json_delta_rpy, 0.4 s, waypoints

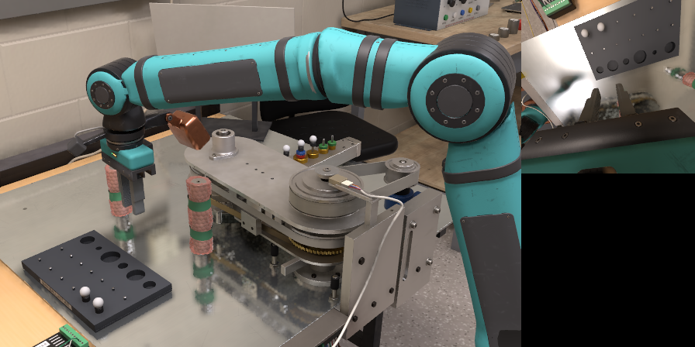R 625 -464 186, -1 0 -100, 44 -90 0, 29. Base. Camera 638 534 730, -22 -87 -45, -97 25 0

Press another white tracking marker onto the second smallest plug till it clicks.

{"arm": {"position": {"x": 94.9, "y": 38.7, "z": -49.7}, "rotation": {"roll": 0.2, "pitch": -0.4, "yaw": 0.1}}, "base": {"forward": 0.1, "left": 0.1, "turn_left": 0.0}}
